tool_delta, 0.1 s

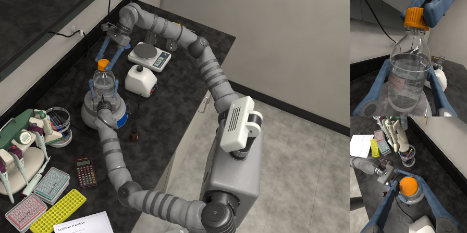R -152 1136 1265, -41 82 -40, -71 -1 71, 52. L -151 1262 1266, -14 5 99, 99 1 14, 104. Camera 1478, 11 75 65, 99 -15 0

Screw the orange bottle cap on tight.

R500500500479500529483 L500500500500500500481
